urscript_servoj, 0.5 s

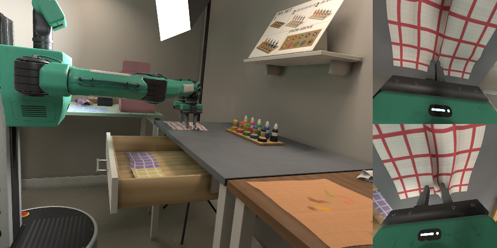R joints 88 5 -85 54 83 -90 -41, 749 -3 816, 7 0 -100, 100 -1 7, 29. L joints 87 23 -84 59 84 -93 -55, 762 184 813, 0 1 -100, -100 2 0, 2. Torso joints 461. Base. Camera 278 -1181 1040, 35 92 -17, 94 -34 8
servoj([1.5431, 0.0928, -1.4895, 0.9405, 1.4517, -1.5668, -0.7195]) # right
rq_move(187) # right
servoj([1.5233, 0.3936, -1.4576, 1.0334, 1.4737, -1.6262, -0.9552]) # left
rq_move(250) # left
set_torso([0.461])
set_base([0.000, 0.000, 0.0000])

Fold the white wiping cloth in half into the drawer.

servoj([1.5353, 0.0859, -1.4907, 0.9246, 1.4483, -1.5621, -0.7290]) # right
servoj([1.5183, 0.3910, -1.4599, 1.0269, 1.4734, -1.6238, -0.9586]) # left
